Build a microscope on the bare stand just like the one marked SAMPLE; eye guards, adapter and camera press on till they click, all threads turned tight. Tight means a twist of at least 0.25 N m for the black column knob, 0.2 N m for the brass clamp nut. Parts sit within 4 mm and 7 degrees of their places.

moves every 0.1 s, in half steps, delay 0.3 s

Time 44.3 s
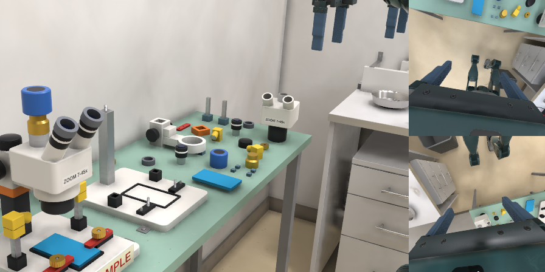C521 R621549584500600500447500415110e683508625 L564548522500600500553500585110e572506449

hold
R500494500 L500494500
R500480500e500482500 L500480500e500482500
R500464500e500464500 L500464500e500464500
R500454500e500454500 L500454500e500454500
R500458500e500458500 L500458500e500456500
R500466500e501460502 L500464500e499460498
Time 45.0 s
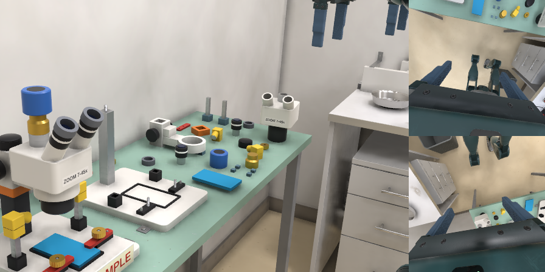C521 R621545584500600500447500415110e683505624 L564543522500600500553500585110e572502449

R500482500e501476502 L500480500e499476498
R500494500
hold
hold
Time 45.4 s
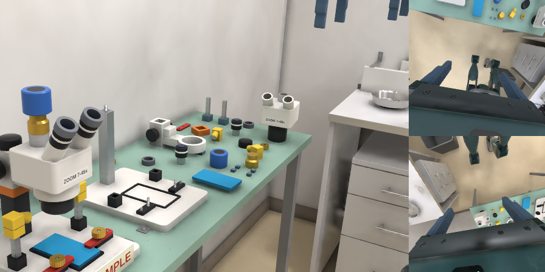C521 R621538584500600500447500415110e683497625 L564536522500600500553500585110e572494449

hold
hold
B503502502
B510506508
B520511515
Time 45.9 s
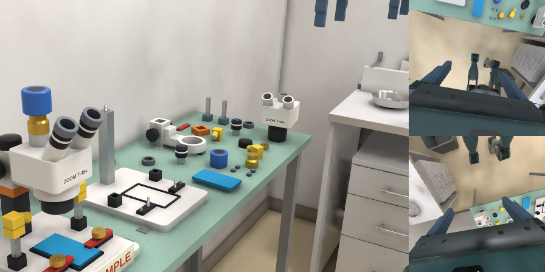C521 R621538584500600500447500415110e683497625 L564536522500600500553500585110e572494449

B529516522
B538521528
B545526534
B550529538
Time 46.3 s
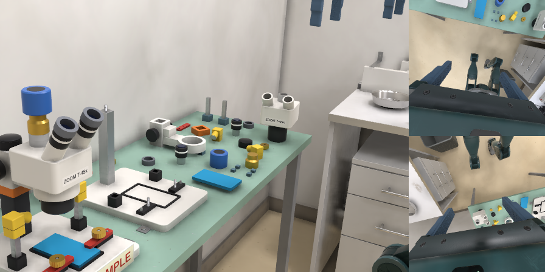C521 R613538582499600500449500414110e671497625 L558536519499600500550500586110e566494445

B554532541
B558534544
B559535545
B559535545
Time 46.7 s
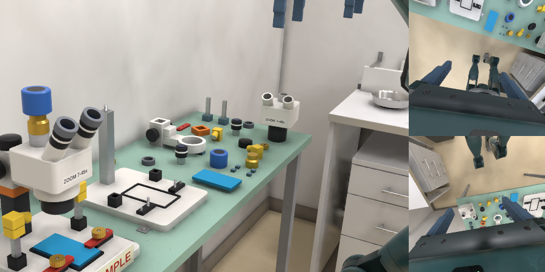C521 R583538577500600500458500409110e634497625 L535536508500600500541500591110e549494435

B557534543
B553532541
B549529538
B543525533
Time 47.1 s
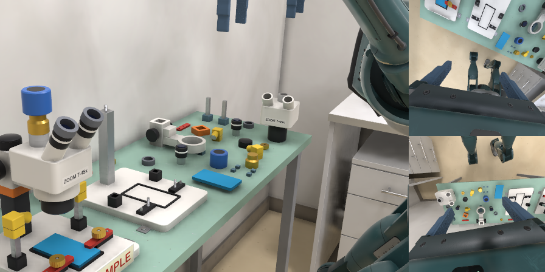C521 R545538565500600500471500404110e589497620 L506536490500600500529500596110e531494420

B537521528
B528516522
B519511515
B510506508
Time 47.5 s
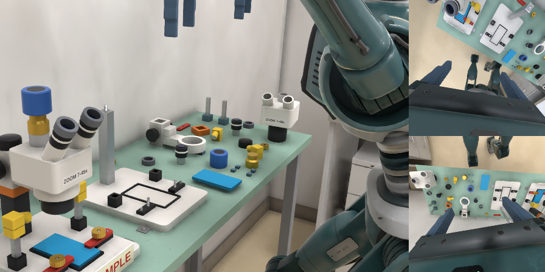C521 R516538551500600500481500402110e556497611 L486536473500600500518500598110e518494406

hold
hold
hold
hold
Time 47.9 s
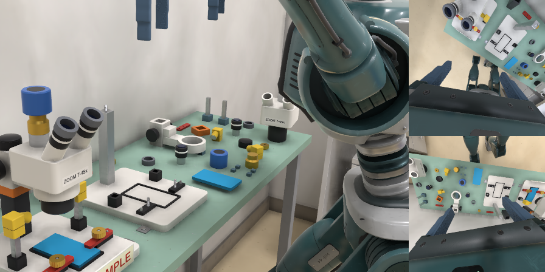C521 R506538545500600500485500401110e547497608 L479536466500600500514500599110e515494402

hold
hold
R500504500500500500497 L502500499500498500500
R500526500500504500500 L501504489500492500500
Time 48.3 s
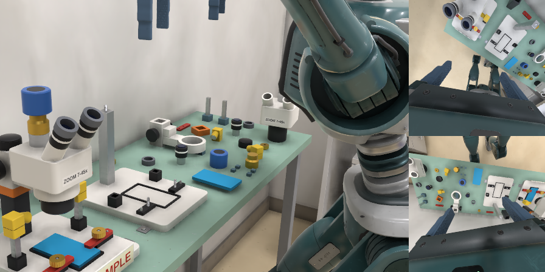C521 R507538546500600500485500401110e548497608 L480536467500600500514500599110e516494402

R502554499500508500495 L502508473500482500500
R503580498500510500500e493520513 L503510462500472500500
R503598498500512500496e490522513 L505512452500468500500
R503606500500514500500e486526511 L506514449500466500500
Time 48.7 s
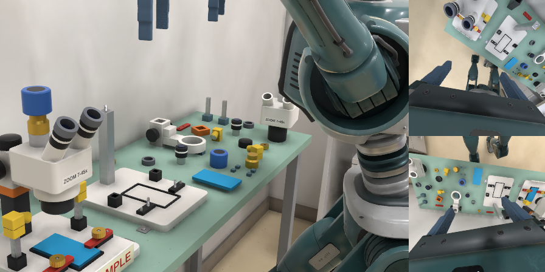C521 R507542546500600500483500401103e547499609 L480537465500600500510500599110e516495400

R503606498500514500495e479528509 L506516449500464500500
R503604498500514500500e475526504 L506514449500464500500
R503606498500514500495e471526502 L504514448500464500500
R503606498500514500500e468528498 L504514448499464498500
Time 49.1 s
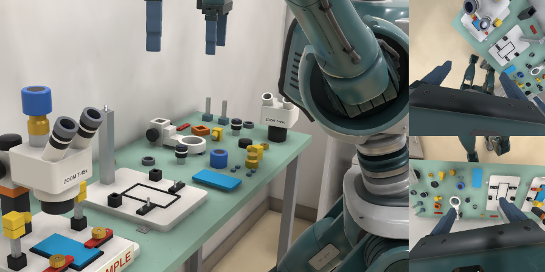C521 R508562546500600500474500403094e544504612 L481539455500600500487500599110e521499392

R503604498500514500495e463530496 L506514449499464498500
R502604499500514500500e461532493 L504514451500464500500e518534465
R503606498500514500495e456536489 L504514451500464500500e514540463
R503604498501512502500e456544489 L504516448500466500500e514540466
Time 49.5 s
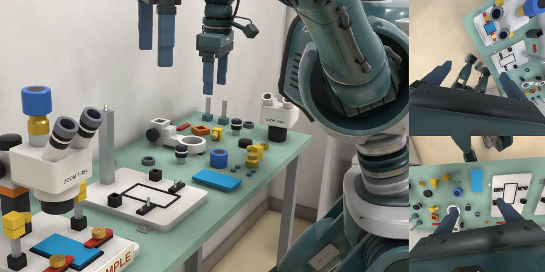C521 R508585545500600500465500406084e536510611 L482543444500600500461500592110e527504385

R502604499501512502496e456568496 L506514449500466500500e516540469
R502602499498514501500e463590504 L506512449500464500500e517540473
R502600499498514501500e470592504 L504514451499464498500e516542475
R502582499500510500500e478572497 L504514451500466500500
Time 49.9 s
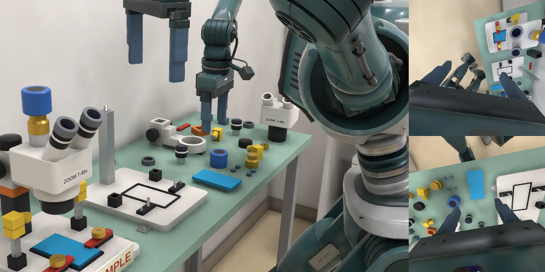C521 R509608545500600501456501410074e526520609 L483546433500600500438500579110e530512377

R500560500501506502500e487554500 L504514451500466500500
R500532500e498538504 L505510458498470501500e512536483
R500516500500500500497e502526506 L503510469498478501500e506534488
R498506501500500500497 L501506482500488500500
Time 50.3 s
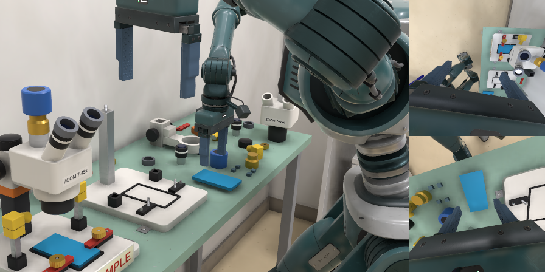C521 R510627544500600501448501414074e521537609 L485549423500600501420500560110e534521372

hold
hold
hold
hold
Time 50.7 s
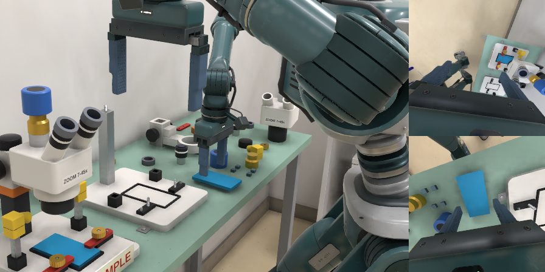C521 R509631544500600501448500415071e522540609 L485550417500600500412500548110e535526370

R504512499
R507522499499500498500
R506528501
R503526500
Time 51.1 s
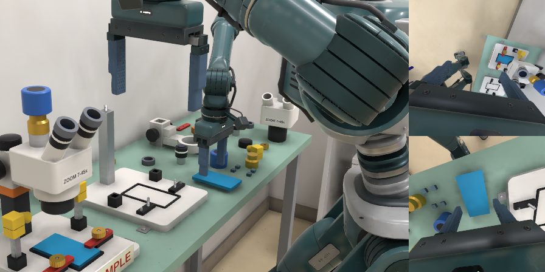C521 R510631544500600501448500415071e522540609 L485550417500600500412500548110e535526370

R502516499
hold
R500500500
R500500500500500500460
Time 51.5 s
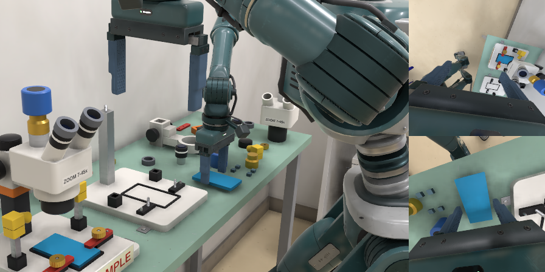C521 R511636544500600500448500415071e521544609 L485550417500600500412500548110e535526370

R500500500500500500460
R500500500500500500460
R500500500500500500460
R500500500500500500490
R500500500500500500490
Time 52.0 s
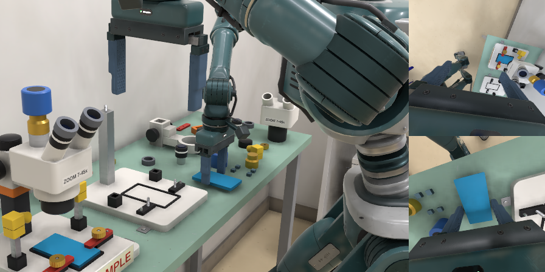C521 R511636544500600500448500415058e521544609 L485550417500600500412500548110e535526370

R500500500500500500490
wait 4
R496474498
R488448492
R460442473500498500500 L502500499
R433448451
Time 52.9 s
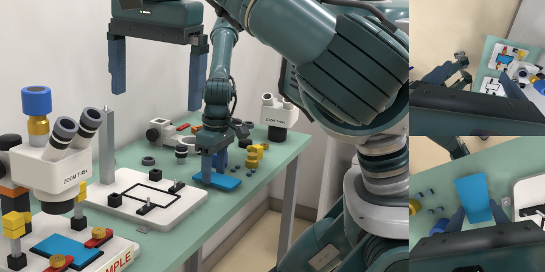C521 R510635544500600500448500415057e521543609 L485550417500600500412500548110e535526370

R420452441500496500500
R417452438e457474440
R416458439500498500500
R416470439500498500500
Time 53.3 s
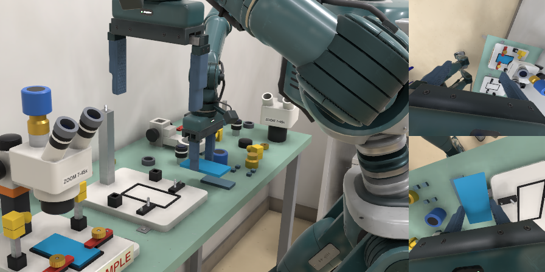C521 R498623535500600500449500414057e515537602 L485550417500600500412500548110e535526370

R420506441500496500500
R426540446
R446554461500498503500
R467548478
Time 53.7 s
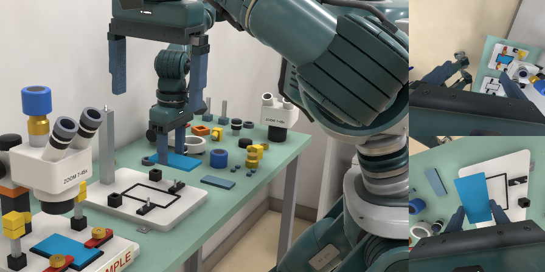C521 R481618522501600501451501413057e507536587 L485550417500600500412500548110e535526370

R484532490
R493516495
R497506500
R498502501
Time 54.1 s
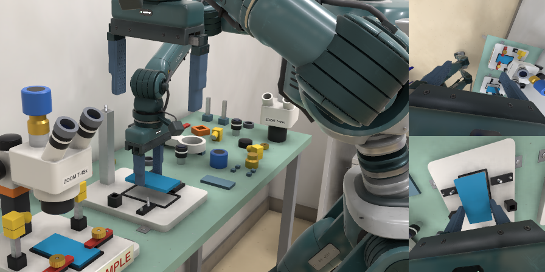C521 R473627516500600500452500412057e503543579 L485550417500600500412500548110e535526370

hold
R500500500
hold
hold
R502514499
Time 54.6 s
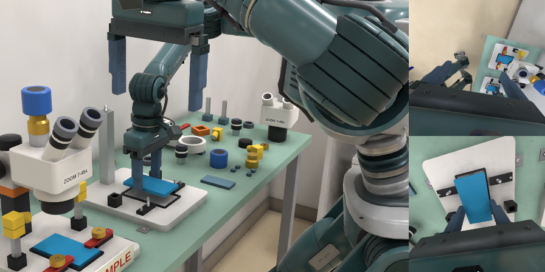C521 R472628516500600500452500412057e503543579 L485550417500600500412500548110e535526370

R502528499
R502532499
R502524499
R502512499
R500504500
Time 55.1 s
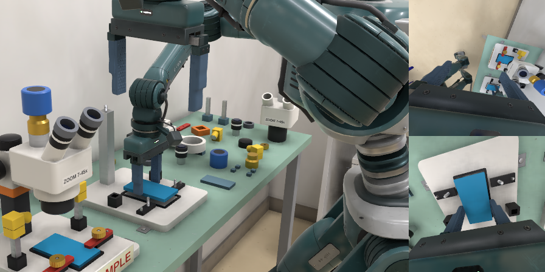C521 R473633516500600500452500412057e502546578 L485550417500600500412500548110e535526370

hold
hold
R500504500500500500511
hold
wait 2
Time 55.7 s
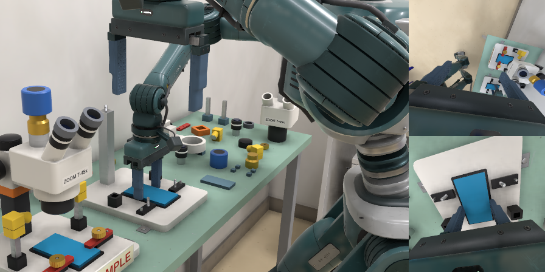C521 R473634516500600500452500412057e502547577 L485550417500600500412500548110e535526370

hold
hold
R502478506
R509456518
R525452547501500502503e520456551
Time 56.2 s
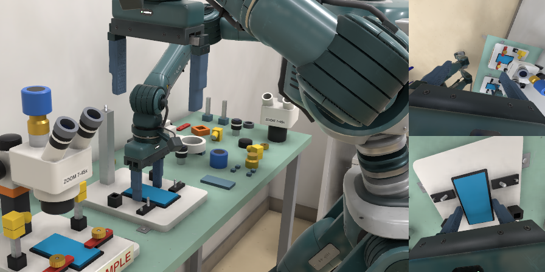C521 R473634516500600500452500412068e502547577 L485550417500600500412500548110e535526370

R540462576e534456575
R542472594502500503500
R539480600502500503500
R530488602502500503500
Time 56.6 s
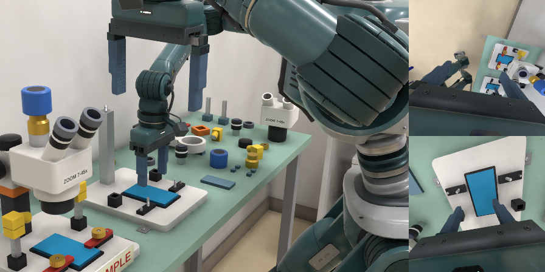C521 R477626525499600501452500412071e506539587 L485550417500600500412499548110e535526370

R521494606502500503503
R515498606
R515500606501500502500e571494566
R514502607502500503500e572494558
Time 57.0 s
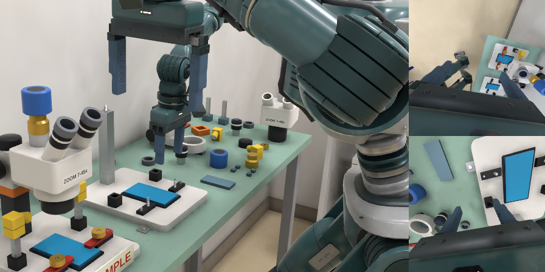C521 R484623547496600502452500412074e519536606 L485550417500600500412500548110e535526370

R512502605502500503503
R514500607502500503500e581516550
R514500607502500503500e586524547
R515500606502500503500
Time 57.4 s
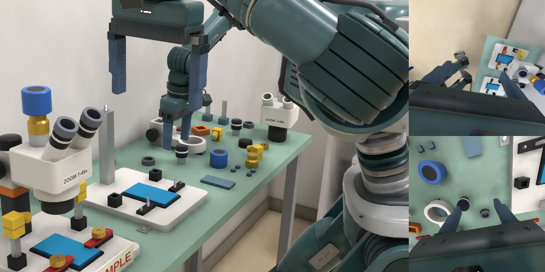C521 R486623570494600503452500412077e535535619 L485550417500600500412499548110e535526370

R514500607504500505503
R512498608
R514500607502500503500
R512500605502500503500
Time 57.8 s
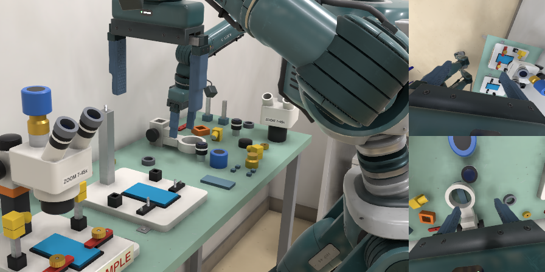C521 R489623593491599505452500412080e553540628 L485550417500600500412500548110e535526370

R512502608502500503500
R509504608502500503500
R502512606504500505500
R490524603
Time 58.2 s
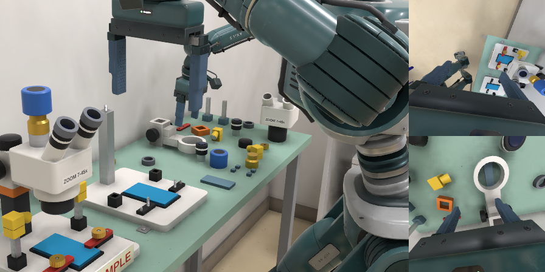C521 R492623616489599506452500412080e567543632 L485550417500600500412499548110e535526370

R480536593502500503500
R480540567502500503500
R484538541
R491526520
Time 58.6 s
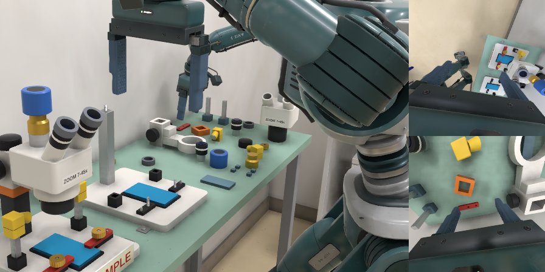C521 R491627637487599508452500412080e568544632 L485550417500600500412500548110e535526370

R496512508
R498504501
hold
hold
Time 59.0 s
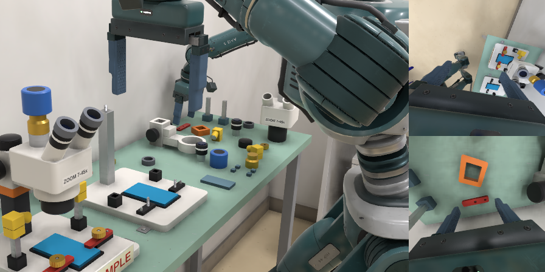C521 R488633643486599508452501412080e564546631 L485550417500600500412500548110e535526370

hold
R500500500
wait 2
R501510502
R502522503501502502500
R501526504
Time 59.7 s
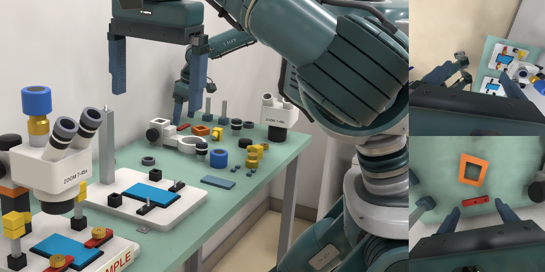C521 R488633643486599508452501412080e563546631 L485550417500600500412500548110e535526370

R500524503
R500516500
hold
R500500500
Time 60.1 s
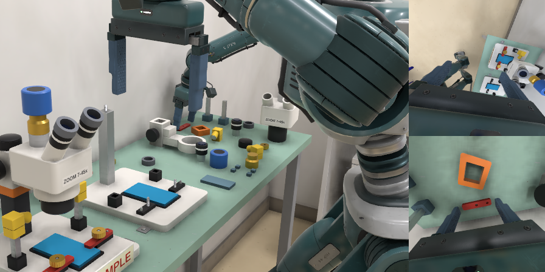C521 R488638644485598509452501413080e562547631 L485550417500600500412500548110e535526370

R500498500500500500460
R500500500500500500460
R500500500500500500460
R500500500500500500460
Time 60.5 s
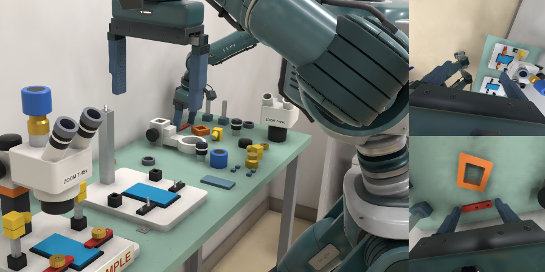C521 R489639644485598509452501413076e562547631 L485550417500600500412500548110e535526370

R500500500500500500490
R500500500500500500490
R500500500500500500490
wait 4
R500474497500502500500
R500448490499508498500
R500448477497520500500
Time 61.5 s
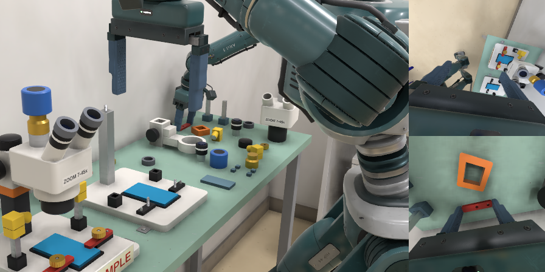C521 R489639644485598509452501413067e562547631 L485550417500600500412500548110e535526370

R500462462494532499500
R501472453493538498500
R499472454493538498500
R499474454494538499500
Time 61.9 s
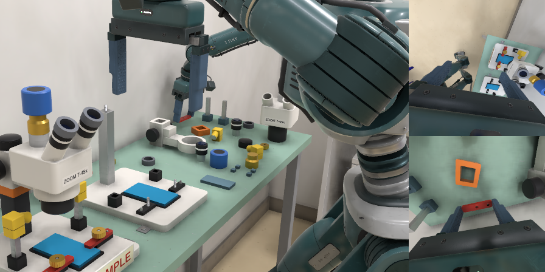C521 R489629639487599509440499420067e565545631 L485550417500600500412500548110e535526370

R499474454494538499500
R499474454493538498500e493488498
R500472452493540498500e490484497
R500474452494538499500e492492499
